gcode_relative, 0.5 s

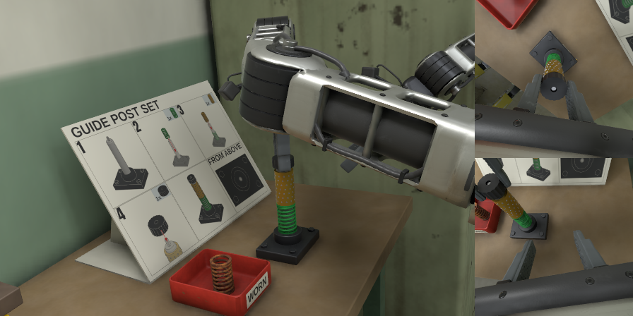R 460 -106 147, 63 32 -71, 45 -89 0, 58. L 522 15 172, 0 0 -100, 71 -70 0, 36. Camera 6 659 454, 66 -68 -31, -74 -67 -9

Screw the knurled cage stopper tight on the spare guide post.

T2 G91 G1 X0.0 Y0.0 Z0.0 A0.0 B0.0 C-13.1 S0.1
